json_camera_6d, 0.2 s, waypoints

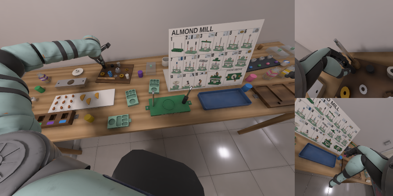R 403 -27 259, 6 55 84, 29 -81 51, 81, tips 13 -10 103, 18 89 104, 3 90 105. L -307 -234 656, 14 37 92, 81 49 -32, 12, tips 13 -27 103, 20 -52 105, 5 -51 104. Base. Head 17 46. Camera 467, -6 -54 -84
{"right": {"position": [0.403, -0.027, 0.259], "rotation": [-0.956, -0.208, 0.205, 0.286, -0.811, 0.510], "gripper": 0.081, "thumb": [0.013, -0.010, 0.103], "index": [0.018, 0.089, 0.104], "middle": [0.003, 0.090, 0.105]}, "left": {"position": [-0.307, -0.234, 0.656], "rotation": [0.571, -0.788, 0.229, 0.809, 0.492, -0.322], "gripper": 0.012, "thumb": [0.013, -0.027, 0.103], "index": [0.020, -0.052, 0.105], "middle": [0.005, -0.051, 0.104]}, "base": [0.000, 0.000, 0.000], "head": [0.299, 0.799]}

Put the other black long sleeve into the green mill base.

{"right": {"position": [0.404, -0.026, 0.259], "rotation": [-0.956, -0.208, 0.205, 0.286, -0.812, 0.509], "gripper": 0.081, "thumb": [0.013, -0.010, 0.103], "index": [0.018, 0.089, 0.104], "middle": [0.003, 0.090, 0.105]}, "left": {"position": [-0.308, -0.247, 0.636], "rotation": [0.577, -0.785, 0.228, 0.803, 0.493, -0.335], "gripper": 0.000, "thumb": [0.014, -0.036, 0.101], "index": [0.018, -0.046, 0.103], "middle": [0.005, -0.048, 0.103]}, "base": [0.000, 0.000, 0.000], "head": [0.297, 0.794]}
